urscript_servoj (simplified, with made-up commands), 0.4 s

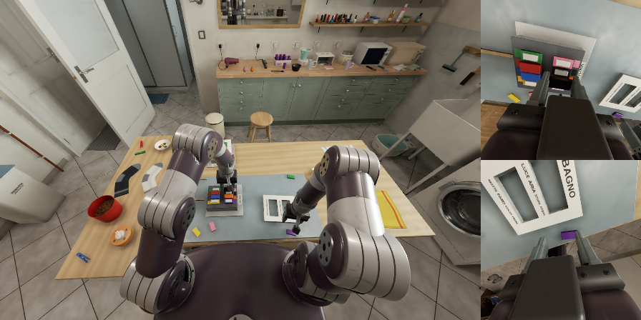R joints 16 0 70 103 6 7 -10, 284 -251 93, 1 1 -100, -20 -98 -1, 56. L joints -20 46 8 98 -1 27 21, 454 46 125, 0 1 -100, 0 -100 -1, 44. Torso joints 778. Base. Camera 19 -5 850, 65 -2 -76, -3 -100 0
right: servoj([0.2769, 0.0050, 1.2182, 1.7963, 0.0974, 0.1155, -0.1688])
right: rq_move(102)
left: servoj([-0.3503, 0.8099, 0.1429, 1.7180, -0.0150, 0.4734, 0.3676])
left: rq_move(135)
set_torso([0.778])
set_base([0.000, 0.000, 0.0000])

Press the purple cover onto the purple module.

right: servoj([0.3150, 0.0482, 1.2452, 1.7605, 0.0053, 0.0799, -0.1161])
left: servoj([-0.3586, 0.8445, 0.1493, 1.6928, -0.0132, 0.4558, 0.3737])
left: rq_move(165)
